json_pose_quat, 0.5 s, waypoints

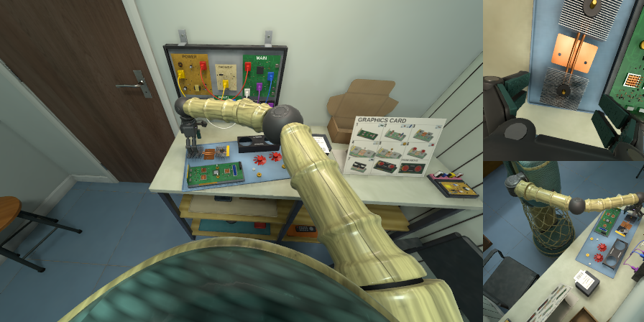R 703 452 77, -1 0 -100, -95 -31 1, 112. Camera 126 21 681, 65 18 -74, 27 -96 0
{"arm": {"position": [0.703, 0.452, 0.077], "rotation": [0.004, 0.809, -0.587, -0.004], "gripper": 0.112}}

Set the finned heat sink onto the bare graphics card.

{"arm": {"position": [0.703, 0.452, 0.073], "rotation": [0.003, 0.810, -0.587, -0.003]}}
